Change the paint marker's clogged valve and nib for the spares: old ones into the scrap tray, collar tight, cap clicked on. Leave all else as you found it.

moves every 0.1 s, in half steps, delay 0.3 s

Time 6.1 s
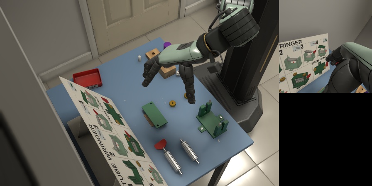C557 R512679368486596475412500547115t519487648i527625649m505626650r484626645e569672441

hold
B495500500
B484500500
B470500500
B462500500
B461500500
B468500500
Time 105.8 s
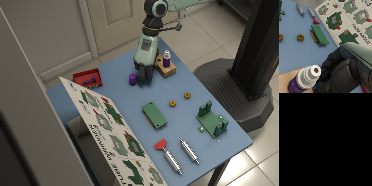C557 R499747439499600500467500406020t520535648i531573649m509574649r487550570e581689508

R516438502502448506500t502521494i498490497m499490496
R524442508500448507500
R531446513500448507500
R536450517500448507500
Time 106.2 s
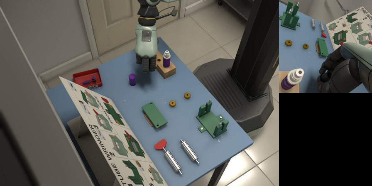C557 R499734438494600500496500400019t520535648i531572650m508574649r487551568e576687506

R542456523499448506500
R547464527498452504500
R549480527498458504500
R547496527499466503500
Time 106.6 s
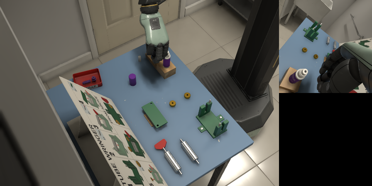C557 R506722441487599496535501406019t520535648i531573650m508574649r487551568e573686505

R531512518500480500500
R513522508501490497500
R503518501t501517495i499491497m500492497
Rt500513497i499493498m500493498
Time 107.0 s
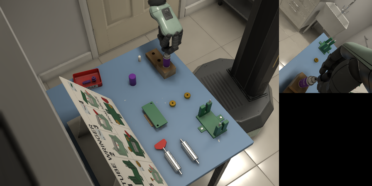C557 R516719446485598490560501420019t520535648i531573650m508574649r487551568e576687507

R500500500
Rm500493497
Rt501514496
hold
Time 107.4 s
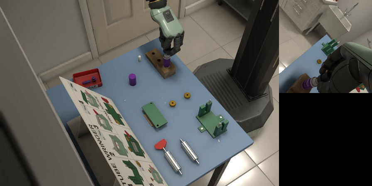C557 R517722447487599490562500422020t520535648i531572650m508574650r487551568e577688508

R500504500
R501508502498500501500
R504510502497500502500
R504510502
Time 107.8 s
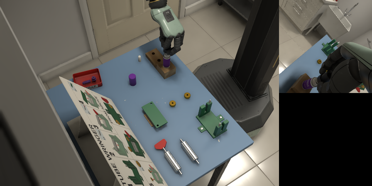C557 R517722447487599490562500422020t519534648i531572650m508574650r487551568e577688508

R504510502
R501510502
R500510500
R499506498
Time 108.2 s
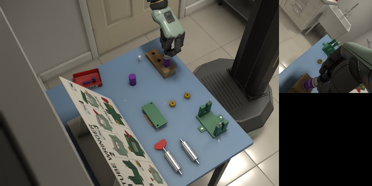C557 R518724447486598488562500422020t519534648i531572650m508574650r487551568e578688509

R498504497502500499500
R496502498504500495500
R496500498508500490500
R495500496510500486500
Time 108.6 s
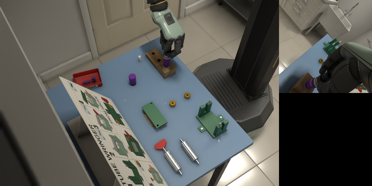C557 R518726447486598489562500422020t519534648i531572650m508574650r487551568e579689509

R495502496510500486500
R495504496510500486500
R499504498
R500504500
